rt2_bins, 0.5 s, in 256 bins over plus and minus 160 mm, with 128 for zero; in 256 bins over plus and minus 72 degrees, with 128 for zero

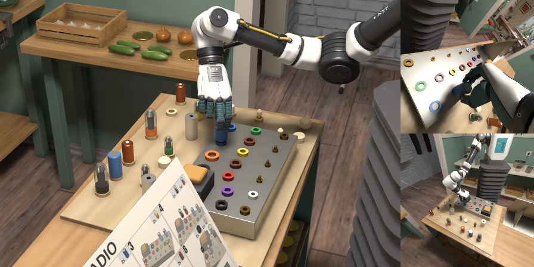R 434 -303 126, 1 0 -100, -13 99 0, 27, tips 15 24 124, 24 67 126, 6 65 126, -10 40 66, -21 39 60. Base. Camera 519 946 882, -2 -84 -53, -100 3 0

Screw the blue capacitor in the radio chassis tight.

0 128 128 128 128 128 128 229 128 136 126 127 123 127 128 124 127 128 128 124 129 128 124 128 128 128
